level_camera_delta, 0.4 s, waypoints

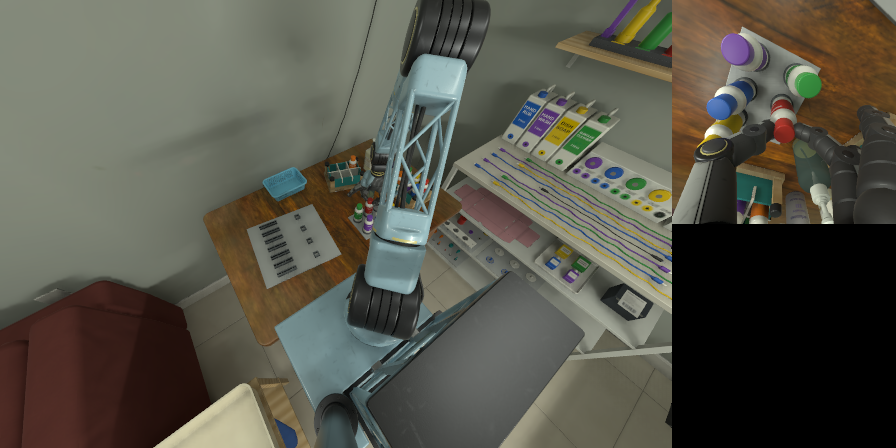R 167 826 710, -3 100 2, -82 -4 58, 19, tips 0 -22 175, 30 101 174, 0 20 177, -30 101 174. Camera 948, 0 82 57, 100 0 0

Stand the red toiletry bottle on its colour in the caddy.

R480460520499499499486t500532484i500498501m500453472r500498501
